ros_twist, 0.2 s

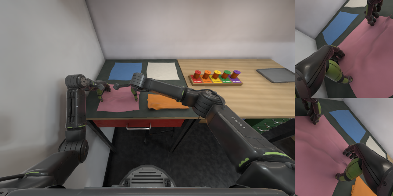R 558 80 835, 2 0 -100, 97 24 2, 70, tips 15 4 124, 21 88 126, 4 90 125, -13 87 121, -27 88 109. L 556 272 835, 3 0 -100, -97 24 -2, 72, tips 14 -2 124, 21 -89 125, 4 -90 125, -13 -88 122, -27 -86 110. Base. Head 0 49. Camera 99 1 1324, 66 0 -75, 0 -100 0

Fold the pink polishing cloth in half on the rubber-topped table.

right_twist: {linear: {x: 0.000, y: 0.000, z: 0.000}, angular: {x: 0.00, y: 0.00, z: 0.00}}
right_gripper: {position: 0.049}
right_thumb: {thumb_x: 0.000, thumb_y: 0.030, thumb_z: 0.000}
right_index: {index_x: 0.000, index_y: -0.015, index_z: 0.000}
right_middle: {middle_x: 0.000, middle_y: -0.014, middle_z: 0.000}
right_ring: {ring_x: 0.000, ring_y: -0.010, ring_z: 0.000}
right_little: {little_x: 0.002, little_y: -0.011, little_z: 0.002}
left_twist: {linear: {x: 0.000, y: 0.000, z: 0.000}, angular: {x: 0.00, y: 0.00, z: 0.00}}
left_gripper: {position: 0.055}
left_thumb: {thumb_x: 0.000, thumb_y: 0.000, thumb_z: 0.000}
left_index: {index_x: 0.001, index_y: 0.006, index_z: 0.000}
left_middle: {middle_x: 0.000, middle_y: -0.003, middle_z: 0.000}
left_ring: {ring_x: 0.000, ring_y: 0.004, ring_z: 0.000}
left_little: {little_x: -0.001, little_y: 0.003, little_z: 0.001}
cmd_vel: {linear: {x: -0.002, y: 0.000}, angular: {z: 0.00}}
head: {pan: 0.00, tilt: 0.00}
